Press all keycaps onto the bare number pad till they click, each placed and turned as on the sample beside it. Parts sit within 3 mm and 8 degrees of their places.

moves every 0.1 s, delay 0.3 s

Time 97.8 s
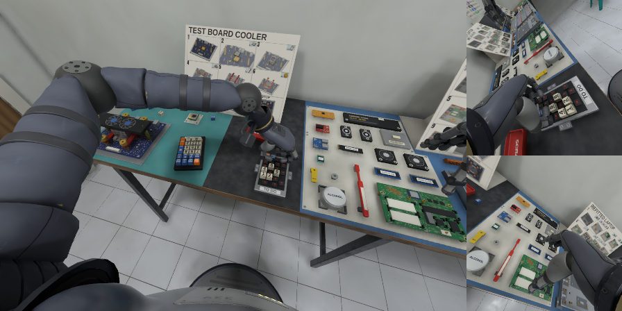C551 R606573306500600500533500594096t515488623i521606624m504606625r487607622l472604602e638547215 L533608334500600500402500519012t517472607i517434608m506457574r491460566l479461560e433545330

R515501487500504500500 L471492494500494500500
R521501482500506500500 L460493492500491500500t500504500i500497500e460488488
R527501477500508500500 L448496490499489500500e449487481
R531501474500509500500 L440497489499488500500
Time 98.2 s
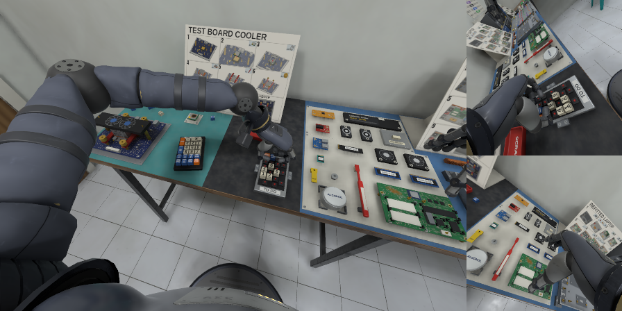C551 R608573304500600500535500594096t515488623i521606624m504606625r487607622l472604602e637546213 L530606333500600500401500517012t517472607i517434608m506457574r491460566l479461560e429543329

R533501472500509500500 L437499488500488500500
R533502472500509500500 L436499487500488501500
R532502472500509500500e482500468 L436499488500487501500e441502452
R532502472500509500500e483501472 L437500488499487501500e445506445
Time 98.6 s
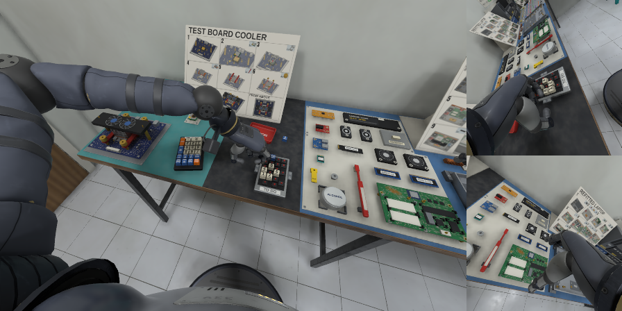C551 R619574295500600500545500589096t515488623i521606624m504606625r487607622l472604602e633544198 L509605330500600500400500501017t518476607i517431608m506457574r491460566l479461560e408539322

R532502471500510499500e482500474 L437500488499487501500e448512437
R531503470499510499500e481500474 L437500488500487501500e454517431
R530502469500509500500e482500478 L436500488500488501500e463520423
R529502468500509500500e481500479 L436499489500488501500
